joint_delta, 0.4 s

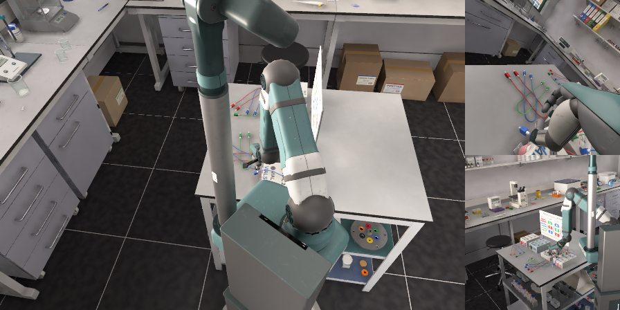R joints -54 49 129 -39 3, 317 378 100, 1 8 -100, 63 78 7, 7, tips 18 30 105, 18 62 106, 6 43 73. Torso joints 822. Base. Camera -366 -159 1173, 46 45 -76, 66 -75 -5

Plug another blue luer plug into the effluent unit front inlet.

R505565452513609505t500498501i499504501m500500501 B500500500
